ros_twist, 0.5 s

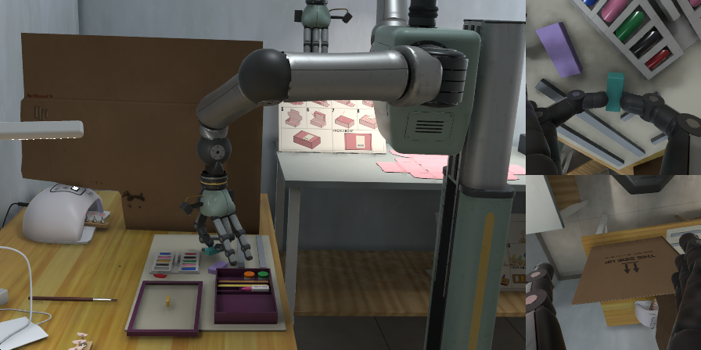R 279 -251 433, 0 0 -100, 0 100 0, 126, tips 0 -75 145, 23 74 147, 0 74 147, -23 74 147. L 507 135 30, -2 2 -100, 71 -70 -3, 10, tips 0 15 128, 23 -91 138, 0 -12 130, -23 -91 138. Base. Camera 385 1426 565, 1 -96 -27, -100 -2 3

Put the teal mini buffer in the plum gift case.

right_twist: {linear: {x: 0.000, y: 0.001, z: 0.000}, angular: {x: 0.00, y: 0.00, z: 0.00}}
right_gripper: {position: 0.126}
right_thumb: {thumb_x: 0.000, thumb_y: 0.000, thumb_z: 0.000}
right_index: {index_x: 0.000, index_y: 0.000, index_z: 0.000}
right_middle: {middle_x: 0.000, middle_y: 0.000, middle_z: 0.000}
right_ring: {ring_x: 0.000, ring_y: 0.000, ring_z: 0.000}
left_twist: {linear: {x: -0.023, y: 0.092, z: 0.021}, angular: {x: -0.01, y: -0.01, z: 1.26}}
left_gripper: {position: 0.006}
left_thumb: {thumb_x: 0.000, thumb_y: 0.000, thumb_z: 0.000}
left_index: {index_x: 0.000, index_y: 0.000, index_z: -0.002}
left_middle: {middle_x: 0.000, middle_y: 0.000, middle_z: 0.000}
left_ring: {ring_x: 0.000, ring_y: 0.000, ring_z: 0.000}
cmd_vel: {linear: {x: 0.000, y: 0.000}, angular: {z: 0.000}}
